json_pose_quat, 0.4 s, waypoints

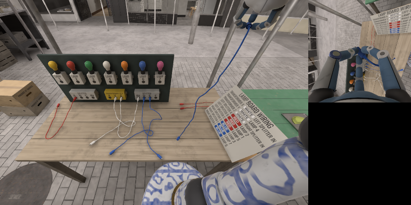R 458 -151 685, 61 -35 -71, -61 36 -70, 12, tips 0 -12 145, 13 5 146, -15 7 146. Base. Head 0 46. Camera 21 151 774, 70 0 -72, 0 -100 0
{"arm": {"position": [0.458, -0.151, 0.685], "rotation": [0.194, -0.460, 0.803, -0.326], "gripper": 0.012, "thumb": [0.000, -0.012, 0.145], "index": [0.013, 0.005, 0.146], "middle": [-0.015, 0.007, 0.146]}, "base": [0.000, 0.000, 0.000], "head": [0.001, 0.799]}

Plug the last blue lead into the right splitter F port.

{"arm": {"gripper": 0.000, "thumb": [0.000, -0.011, 0.145], "index": [0.009, 0.005, 0.145], "middle": [-0.010, 0.006, 0.145]}}
